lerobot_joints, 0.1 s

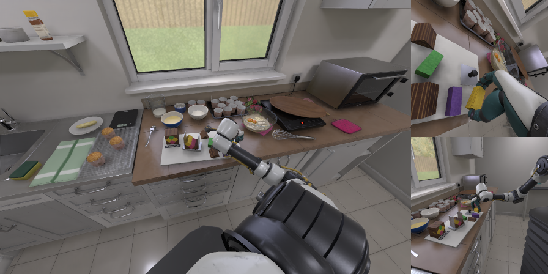R joints -3 47 114 8 -103 66, 352 -509 972, -18 -10 -98, 47 -88 0, 56, tips 15 8 125, 24 80 125, 6 80 125, -10 41 61, -22 40 55. Torso joints 419. Base. Head -40 43. Camera 56 -59 1527, 55 -47 -69, -64 -77 0
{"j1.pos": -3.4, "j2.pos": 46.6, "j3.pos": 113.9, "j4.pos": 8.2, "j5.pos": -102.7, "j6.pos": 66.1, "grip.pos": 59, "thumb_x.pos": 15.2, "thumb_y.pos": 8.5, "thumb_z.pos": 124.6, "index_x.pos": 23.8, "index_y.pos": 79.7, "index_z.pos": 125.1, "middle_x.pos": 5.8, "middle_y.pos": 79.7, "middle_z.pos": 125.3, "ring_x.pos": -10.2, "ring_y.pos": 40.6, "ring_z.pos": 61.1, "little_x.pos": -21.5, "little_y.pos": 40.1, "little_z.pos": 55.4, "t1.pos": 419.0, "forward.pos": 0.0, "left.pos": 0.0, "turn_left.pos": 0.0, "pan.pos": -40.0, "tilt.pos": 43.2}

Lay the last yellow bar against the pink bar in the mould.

{"j1.pos": 2.4, "j2.pos": 43.8, "j3.pos": 116.8, "j4.pos": 9.5, "j5.pos": -103.5, "j6.pos": 65.4, "grip.pos": 43, "thumb_x.pos": 15.6, "thumb_y.pos": 11.4, "thumb_z.pos": 124.7, "index_x.pos": 23.6, "index_y.pos": 78.9, "index_z.pos": 125.1, "middle_x.pos": 5.8, "middle_y.pos": 77.9, "middle_z.pos": 125.1, "ring_x.pos": -10.5, "ring_y.pos": 40.9, "ring_z.pos": 60.8, "little_x.pos": -21.2, "little_y.pos": 40.0, "little_z.pos": 55.5, "t1.pos": 419.1, "forward.pos": 0.0, "left.pos": 0.2, "turn_left.pos": 0.0, "pan.pos": -40.0, "tilt.pos": 43.2}
